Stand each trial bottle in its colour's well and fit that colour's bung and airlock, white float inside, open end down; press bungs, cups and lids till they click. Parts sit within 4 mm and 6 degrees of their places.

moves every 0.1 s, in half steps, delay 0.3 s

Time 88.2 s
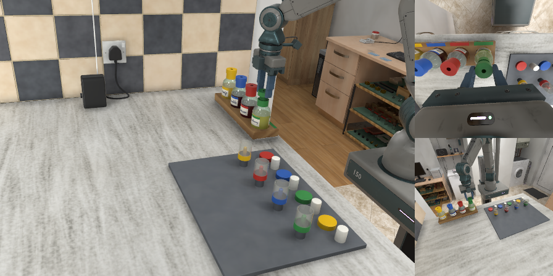C528 R554617543500600500542500409039e624519505

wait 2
R500508500
R500512500
R500516500
R500518500
R500520500
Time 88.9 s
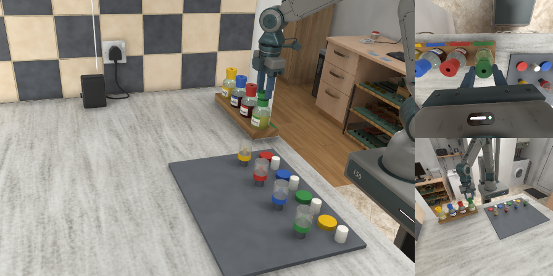C528 R554618543500600500542500409039e623519506

R500524500
R500526500
R497500501500500500500
R500494500
R500494500500500500500
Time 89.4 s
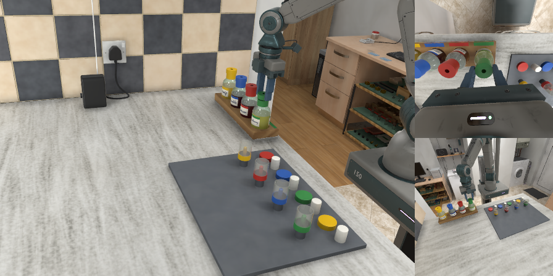C528 R554619543499600500542501409039e623519506

hold
hold
hold
hold
R500498500500500500518
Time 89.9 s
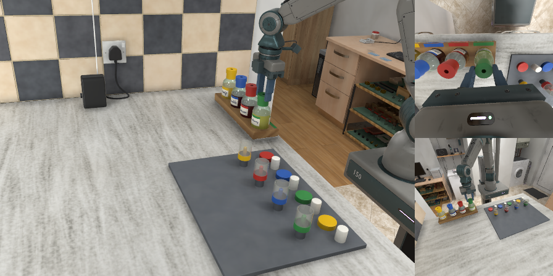C528 R554620543500600500542500409039e623520506

R500498500
hold
hold
hold
hold
R503484499
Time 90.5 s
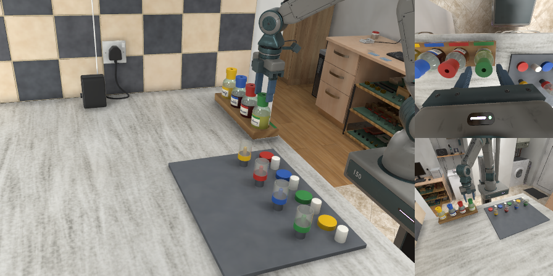C528 R554619543500600500542500409057e623519506

R501468498
R497460486
R490466469
R480482439500502500500
R472502415500504500496
R469520401500504500500
R468528398500504500500
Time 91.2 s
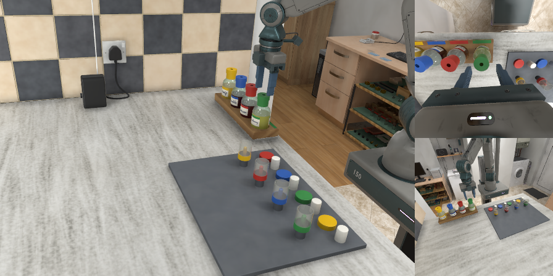C528 R553613540500600500542500409057e626518504

R467532400498506499500
R467532400498506499500
R467534400500506500500
R470534403500504500500
R474534415499504502500
